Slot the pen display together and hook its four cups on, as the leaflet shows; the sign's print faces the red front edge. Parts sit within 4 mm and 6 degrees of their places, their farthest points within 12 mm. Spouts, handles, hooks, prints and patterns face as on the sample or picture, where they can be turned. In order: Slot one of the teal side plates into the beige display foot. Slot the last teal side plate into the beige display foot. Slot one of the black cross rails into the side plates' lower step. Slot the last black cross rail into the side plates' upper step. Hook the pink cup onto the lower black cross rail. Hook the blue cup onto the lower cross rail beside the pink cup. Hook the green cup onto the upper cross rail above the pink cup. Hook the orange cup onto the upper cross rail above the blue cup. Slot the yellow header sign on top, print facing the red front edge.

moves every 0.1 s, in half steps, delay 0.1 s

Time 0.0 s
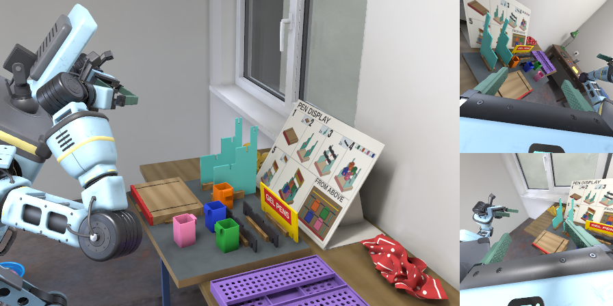C522 R430588556530527592594508467110e444633466 L420614640579531447461459418110e338653704

hold
R500496500 L500496500
R498486501e495484493 L500486500e496484501
R497472499e491468488 L498472501e494468500
R497458499e489456489 L497458499e492456501
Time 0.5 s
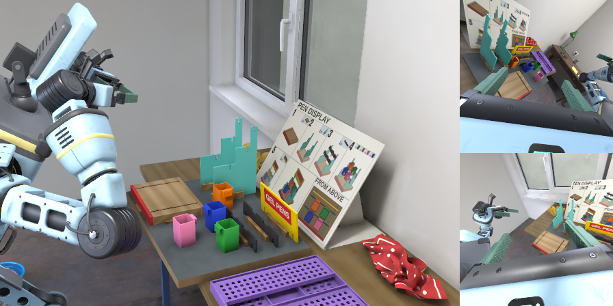C522 R429585556530527592594508467110e443629465 L420610640579531447461459418110e337649704

R497450499499500498500e491450493 L497450499e493444503
R498444501e492444495 L500444500501500497500e491438504
R500448500e492448495 L500446500e493442503
R499452498e491456493 L500452500e494448500
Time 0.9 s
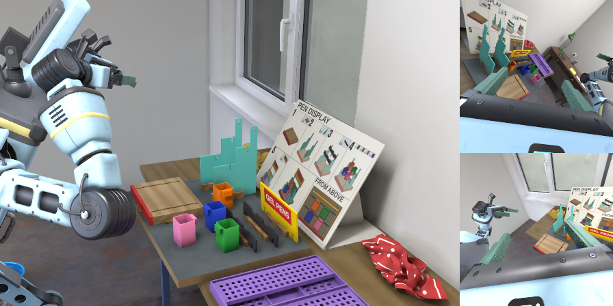C522 R429573556530527592594507467110e441617464 L419598640579530447460460418110e335636705

R499458498e488460492 L500458500e493456498
R498456501502500499500e488456492 L498454501e493454498
R498456501e489458493 L498456501e493454498
R500458500e487458494 L500458500e493456498
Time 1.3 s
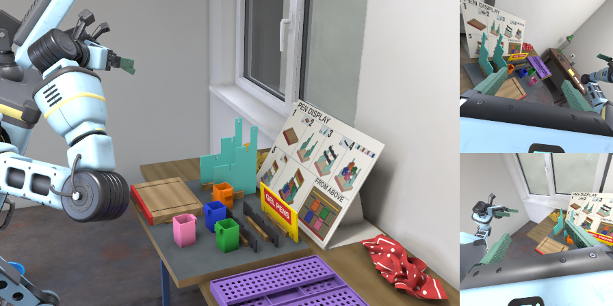C522 R428563555530526592594507467110e439608463 L419589640579530447460460418110e334626704

R500458500e485458493 L500458500e492456496
R500458500e482458492 L500458500e490454497
R500460500e481460490 L500458500e488454496
R502466499e479464489 L500466500e487458494
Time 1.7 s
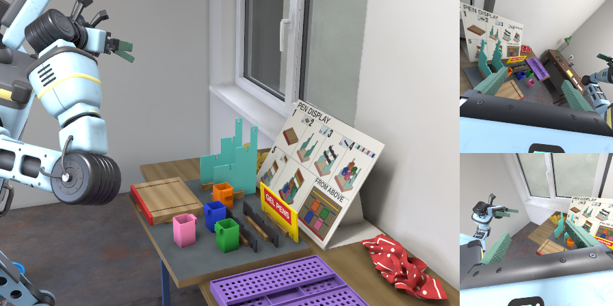C522 R428554555530526592594507467110e435599461 L419579640579530447460460418110e332616704

R504476500498500501500e475474486 L503476501e486468492
R507492502499500503500e479486489 L504492500499500503500e489480493
R507502502 L504502500
hold
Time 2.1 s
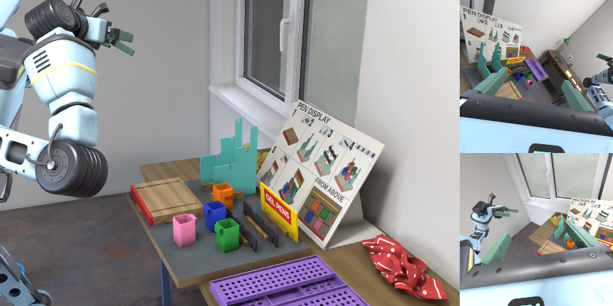C522 R430552556529527592594508468110e431596458 L420577640579531447460459418110e330611702

L500498500
R497494499500500500500
hold
B503500502
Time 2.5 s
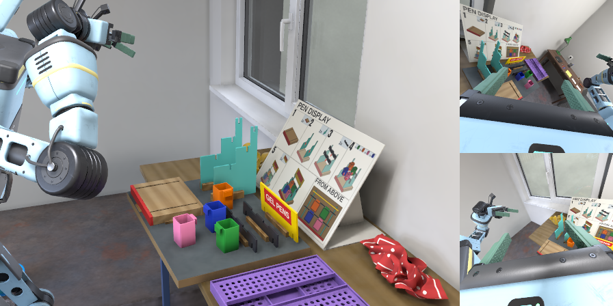C522 R430552556529527592594508468110e431596458 L420577640579531447460459418110e330611703

B513501508
B527503518
B542506527
B552507534
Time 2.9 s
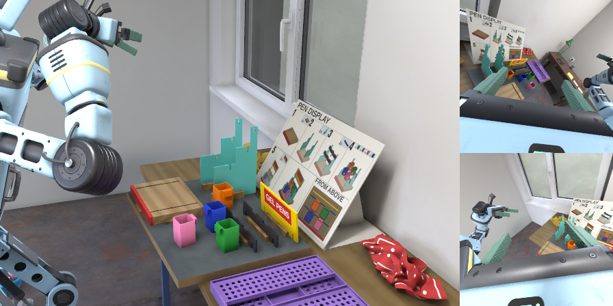C522 R438551563525527593596508472110e445596467 L425577647581531451464459416110e333611706

B557508537
B557508537
R496498500 B552507534
B542505528
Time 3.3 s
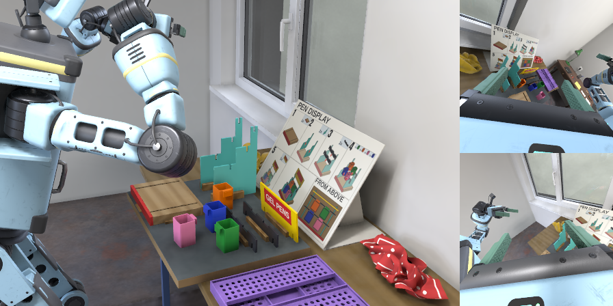C522 R462552584515527595598508483110e477596488 L439577666586531460474459413110e340611714

B529504520
B514502510
hold
hold
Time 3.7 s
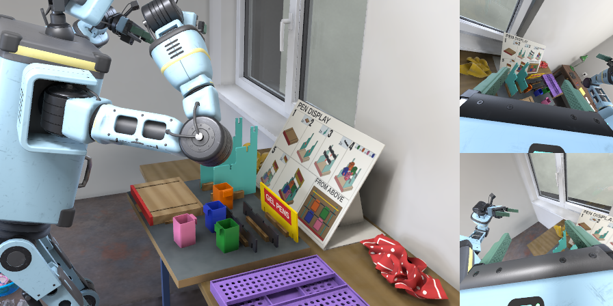C522 R468552592511527596599508487110e488596497 L442577673587531463477459412110e342611716

hold
hold
hold
L501500502
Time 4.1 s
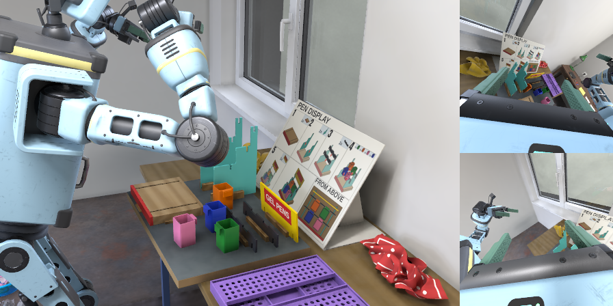C522 R467552591511527596599508486110e487596496 L442577672587531463477459412110e341611716

hold
hold
hold
R506520515491500504460
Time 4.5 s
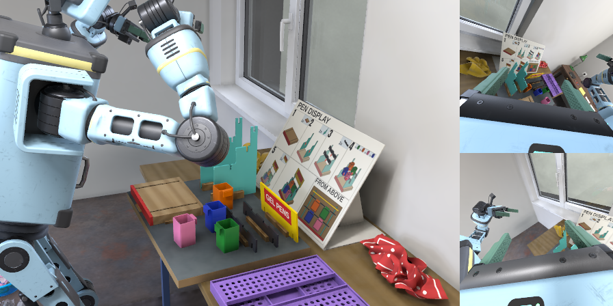C522 R467551591511527596599508486110e487596496 L442577672588531463477459412110e341611716

R509540529476498505460
R512558538453492507460
R512568538434488508460
R511570536425484498461
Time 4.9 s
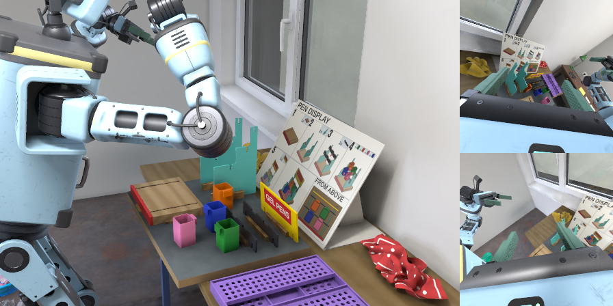C522 R470563599505556583599509489064e490589506 L442577672588531463477459412110e341611716

R513568534422480486500
R517566534426476474500e498414574
R520566535435472464500e486400552
R527564537448466458500e483422551
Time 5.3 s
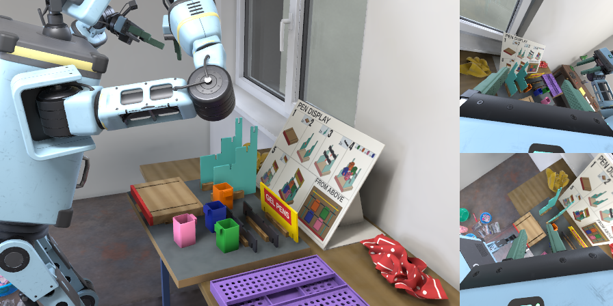C522 R473578606507590543599489506040e490571522 L442577672588531463477459412110e341611716

R530564546460458457500e486454554
R532570556473448463500e492482548
R532570563485442471500e498510541
R531568565490440478500
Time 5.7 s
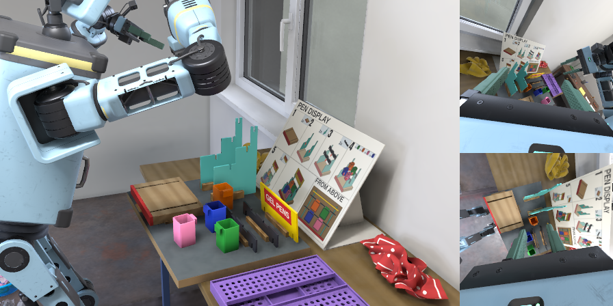C522 R480592618521594527584469545040e488566533 L442577672587531463477459412110e341611716

R529568566491438482500
R531570565491436482500
R530570563490436480500
R530570562489436483500
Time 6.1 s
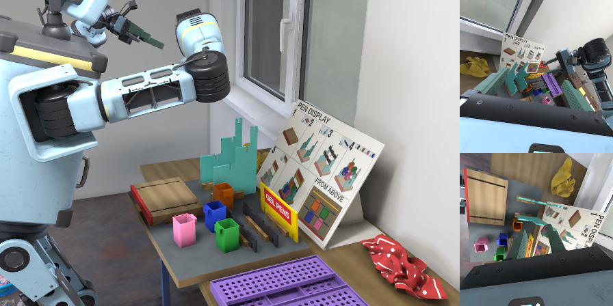C522 R487607632521593529549465580040e488574542 L442577672588531463477459412110e341611716

R529570560484434487500
R529572553475436490500
R526574548469438490500
R524576542467438485500
